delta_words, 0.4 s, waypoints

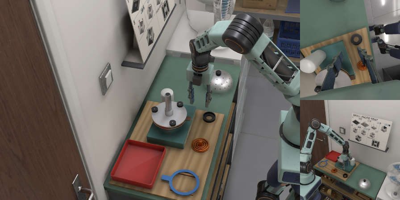R 109 1208 1210, 0 100 0, 93 0 -37, 53. Base. Camera 2188, -6 70 71, 100 8 0

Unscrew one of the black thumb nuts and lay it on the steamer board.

R left 34 up 37 away 1 cw 53 close 8
